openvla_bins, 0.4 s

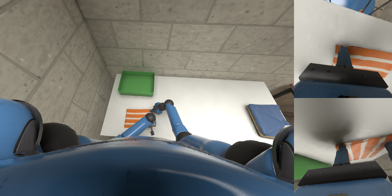R 46 125 980, -57 34 74, -8 88 -47, 0. L 24 244 909, 0 47 88, -100 0 0, 0. Base. Head 5 62. Camera 944, 0 -47 -88

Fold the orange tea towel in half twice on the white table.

128 128 128 128 128 128 1 124 122 106 128 128 128 0 128 128 128 128 128
